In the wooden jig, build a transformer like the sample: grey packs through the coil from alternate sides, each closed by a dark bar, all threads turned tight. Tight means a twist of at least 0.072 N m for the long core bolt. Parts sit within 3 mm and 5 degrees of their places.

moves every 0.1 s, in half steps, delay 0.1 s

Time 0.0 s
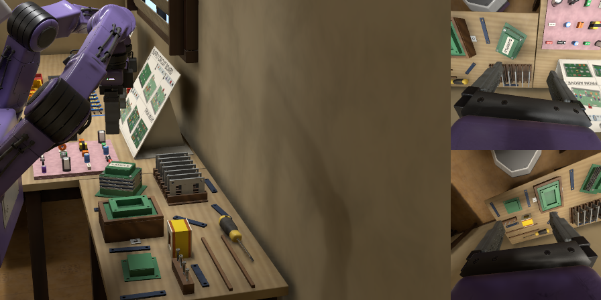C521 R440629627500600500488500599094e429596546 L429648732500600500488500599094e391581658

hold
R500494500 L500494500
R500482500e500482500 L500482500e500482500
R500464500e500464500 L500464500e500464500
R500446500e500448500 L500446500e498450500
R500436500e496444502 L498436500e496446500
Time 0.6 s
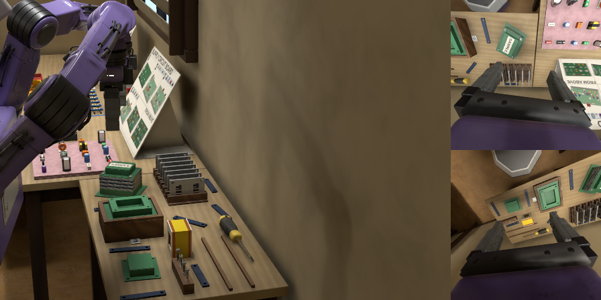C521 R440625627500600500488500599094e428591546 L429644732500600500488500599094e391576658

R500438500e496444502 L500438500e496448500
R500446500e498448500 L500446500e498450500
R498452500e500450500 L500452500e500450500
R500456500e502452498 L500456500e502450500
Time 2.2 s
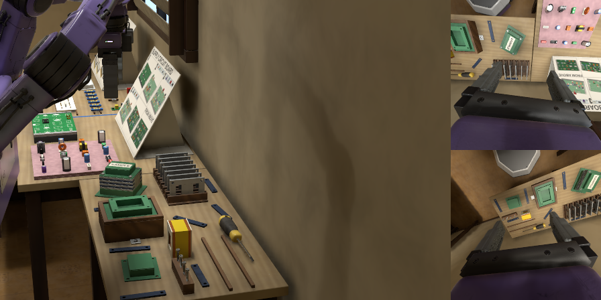C521 R438610629499600500485500599094e430576550 L423628734500600500485500599094e387561659

B485499552
L496500502 B483499561
B481499567
R498498500 B479499572
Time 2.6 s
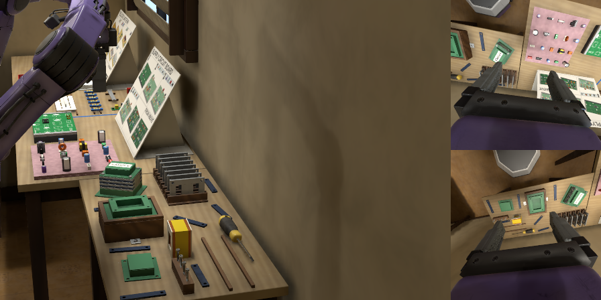C521 R426610642500600500469500595094e431576563 L394628743500600500469500595094e370561663

B478498577
B478498580
B477498578
R500500500 B478498576
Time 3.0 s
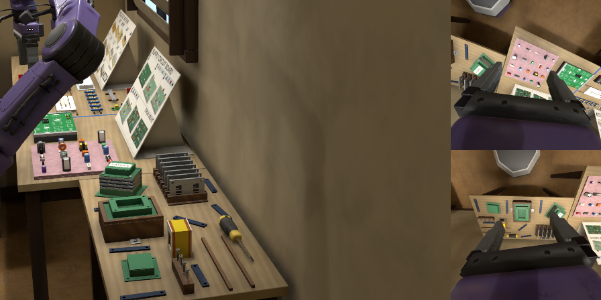C521 R409610655500600500450500587094e431576576 L357628747500600500450500587094e352561664

B479498573
L500498498 B480499568
B482499561
R502500498 B485499555
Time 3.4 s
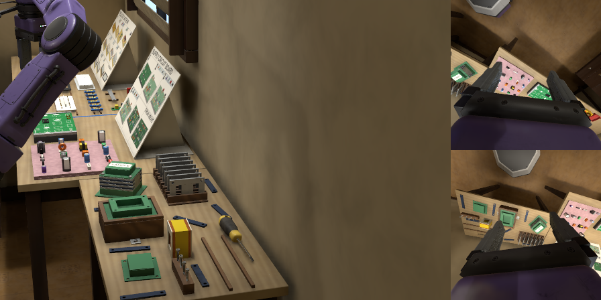C521 R385610665500600500431500572094e425576595 L313628742500600500431500572094e327561659

B487499546
L504500500 B490499535
B493500523
R504500498 L506500501 B497500512
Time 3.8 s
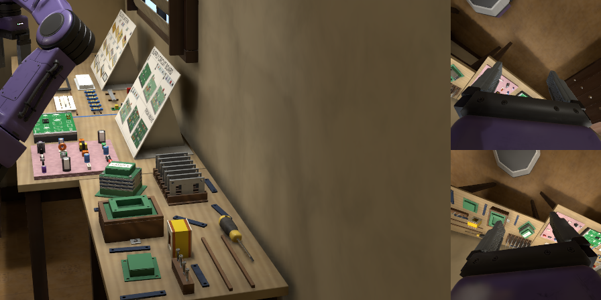C521 R372610667500600500422500563094e421576603 L291628734500600500422500563094e316561655

B504500503
R506500501 B516500500
B531500500
B545500501
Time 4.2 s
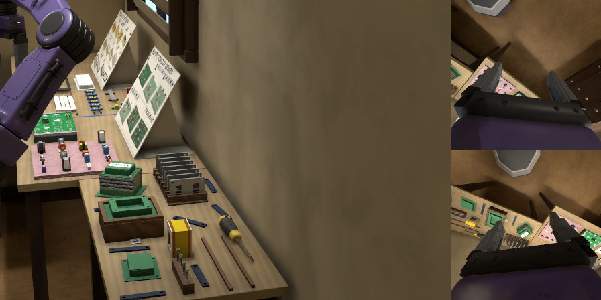C521 R374609670500600500421500562094e426576608 L292627736500600501421500562094e320561660

L507504509 B554500502
B557500502
B556500501
B550500501
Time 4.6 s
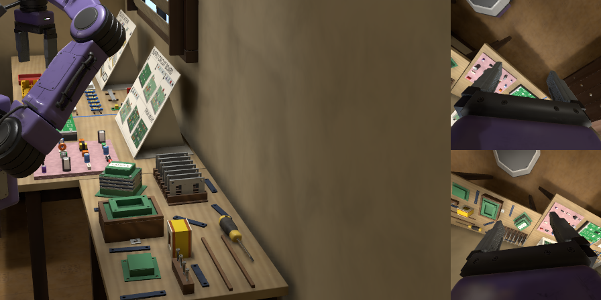C521 R389610690500600500421500562094e440576627 L307628756500600500421500562094e335561679

B540500500
B526500500
B510500499
B501500492
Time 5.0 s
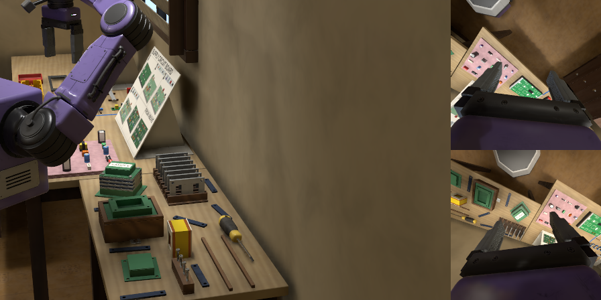C521 R399610702499600499421500562094e448576636 L317628768500600500421500562094e342561688

B499500479
L500498496 B501500465
B501500452
L510502505 B502500442
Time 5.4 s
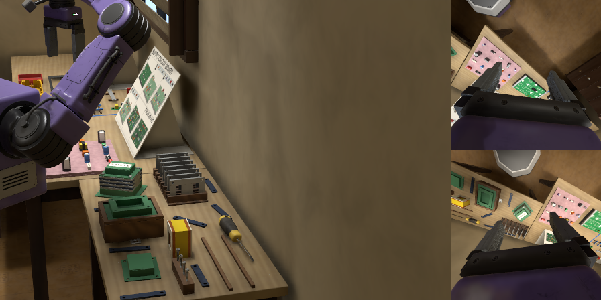C521 R403609697500600500426500567094e448576627 L326628769500600500426500567094e348561689

R504500498 B502500434
R499498494 L500496496 B502500429
B502500425
B502500424
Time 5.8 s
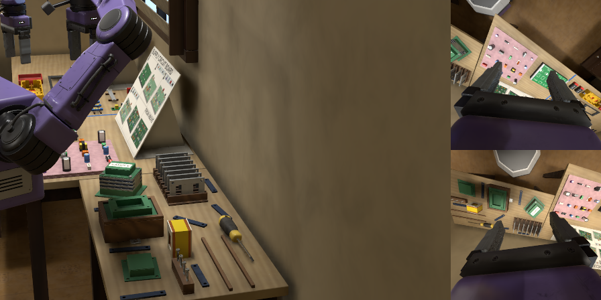C521 R418610686500600500441500581094e448576608 L357628772500600500441500580094e362561689

B502500426
B502500431
L498500500 B502500438
B501500446
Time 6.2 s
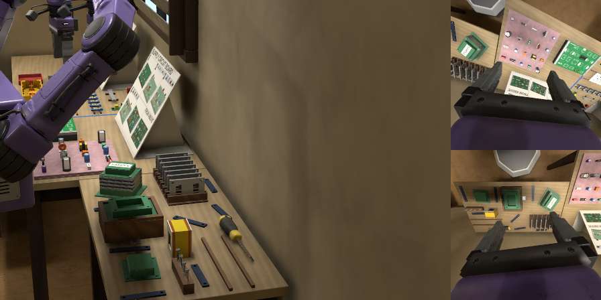C521 R430610670500600500459500591094e443576588 L389628768500600500459500591094e376561685

B501500457
L498500502 B501500470
L496500502 B500500483
R498500504 L496500504
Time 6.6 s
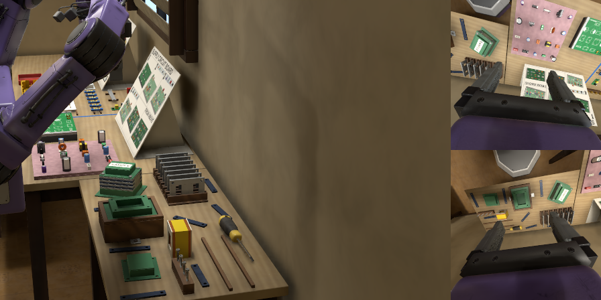C521 R435610661500600500470500596094e439576580 L406628763500600500470500596094e382561683

hold
hold
L500500500
hold
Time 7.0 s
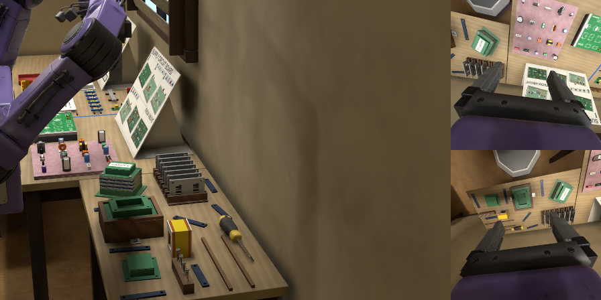C521 R435610661500600500471500596094e439576580 L406628763500600500471500596094e382561683

hold
hold
hold
R502500502
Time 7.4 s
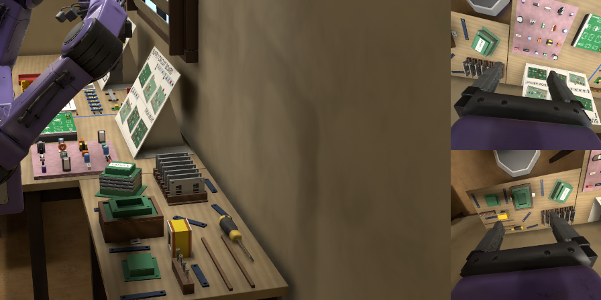C521 R435610661500600500471500596094e439576580 L406628763500600500471500596094e382561683

R508504505502504496500
R513506509503508492500
R523510514505514486500e496496500
R530512521508518483500e492492501
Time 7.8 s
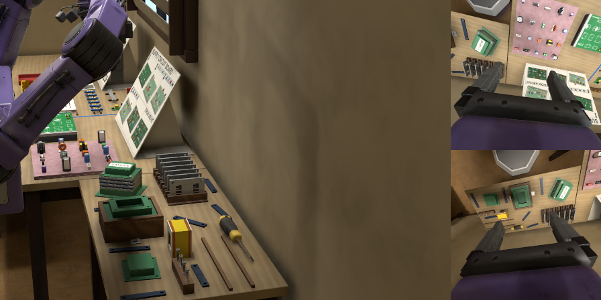C521 R436610662503600501474500596094e438576580 L406628763500600500471500596094e382561683

R540516528512524477500e490490501
R549516532516526473500e490492501
R557516539521530470500e490490501
R562514544527534468500e488490501
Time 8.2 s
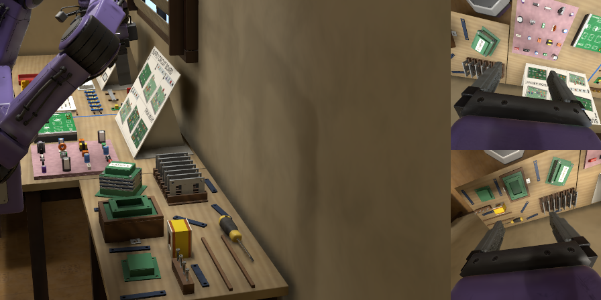C521 R444613667517598507487495599094e437574581 L406628763500600500471500596094e382561683

R568510548533536467500e486488503
R570506552537536465500e484486503
R571500556543534466500e482484502
R569496560549532468500e482484502
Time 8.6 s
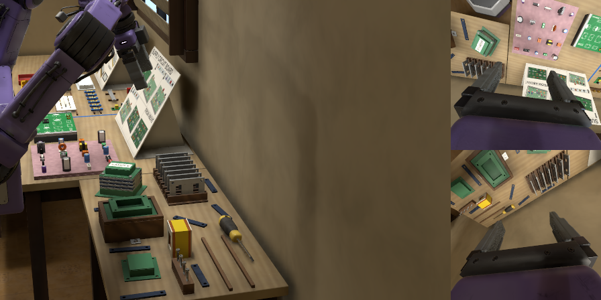C521 R455615676539590519506477597094e434572582 L406628763500600500471500596094e382561683

R565492562555528471500e480484500
R559490565560524475500e478484500
R551486565564518481500e478484500
R541484564565512488500e476482500
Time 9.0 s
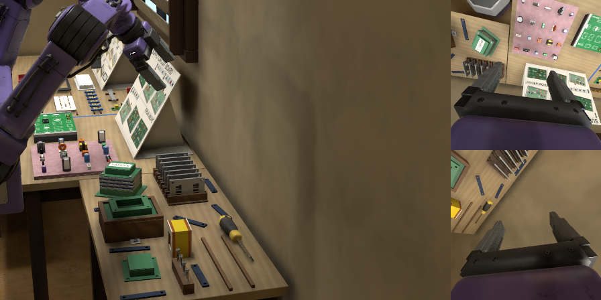C521 R467614687557573538516445582094e430569583 L406628763500600500471500596094e382561683

R529484561567504496500e476482500
R519486558564496502500e474482500
R509488553560486507500e474484498
R500490544551476510500e474484498
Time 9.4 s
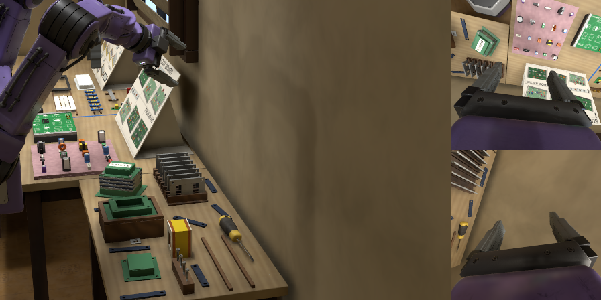C521 R472611698560552561516418554094e426566583 L406628763500600500471500596094e382561683

R489494533541466512500e474484496
R482504519527458512500e476486494
R476518502511454511500e478488494
R475532482495450510500e483488492
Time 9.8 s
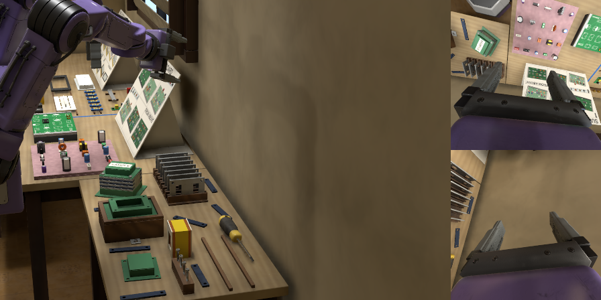C521 R470611704542539582513408537094e422564582 L406628763500600500471500596094e382561683

R475548460479450508500e483488492
R480568434463454507500e483490492
R488582409451460508500e483492492
R496588387443466509500e482492494
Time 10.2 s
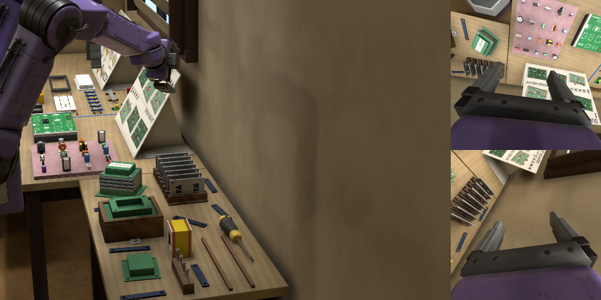C521 R466620696516551584505414551094e419562581 L406628763500600500471500596094e382561683

R505586368437474511500e484492495
R513580355433482510500e484492497
R519572345431490508500e486492497
R524560341431498506500e486494497
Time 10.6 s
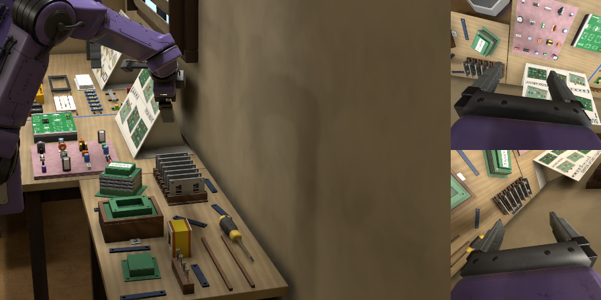C521 R467634673501579561499439579094e416561579 L406628763500600500471500596094e382561683

R525546344433502504500e488494497
R527532352438506503500e490496499
R526520364444506503500e492496499
R522510379452508502500e492498501
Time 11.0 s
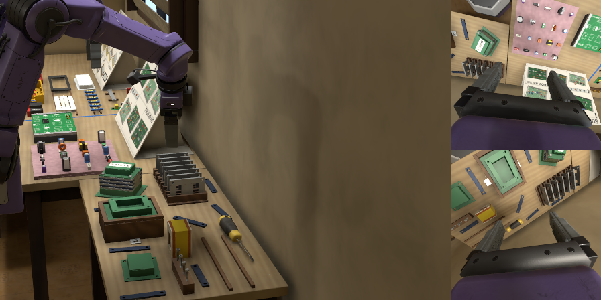C521 R472642647499596527501473596094e415560578 L406628763500600500471500596094e382561683

R519504399460508501500e492498501
R513500421468506499500e494498501
R509498443476504498500e496498502
R505498466486502499500
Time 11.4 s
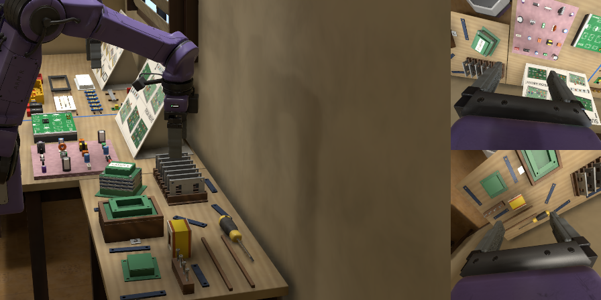C521 R475643629500600505506495600094e414559578 L406628763500600500471500596094e382561683

hold
hold
hold
R500518500500476500474 L521516494500500500460
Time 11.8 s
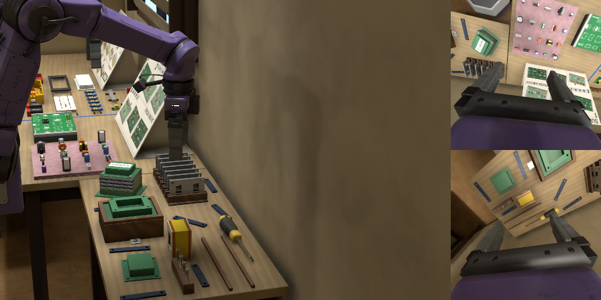C521 R476643626500600500506500600094e413559578 L406628763500600500471500596094e382561683

R500538500500448500500 L545534486500500500460
R502562500500414500500 L576554476500500500460
R504578500500392500500 L601564471500500500466
R502590500500378500500 L613568466e539522509
